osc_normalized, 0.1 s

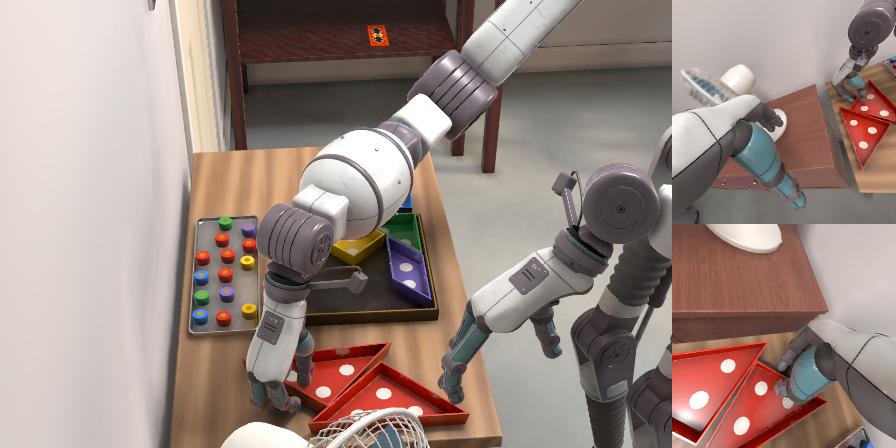R 764 54 29, -27 -15 -95, 83 46 -31, 16, tips 21 40 153, 30 76 154, 6 76 154. L 591 317 247, 0 0 -100, -100 0 0, 119, tips 21 13 152, 30 -130 154, 6 -130 154. Base. Camera 1117 1041 1132, -31 -73 -61, -91 40 -1

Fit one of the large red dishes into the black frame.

[0.000, 0.000, 0.000, 0.000, 0.000, 0.000, 0.87, 0.000, 0.025, 0.000, 0.000, -0.023, 0.000, 0.000, -0.019, 0.000, 0.000, 0.000, 0.000, 0.000, 0.000, 0.000, -1.00, 0.000, 0.000, 0.000, 0.000, 0.000, 0.000, 0.000, 0.000, 0.000, 0.000, 0.000, 0.000]
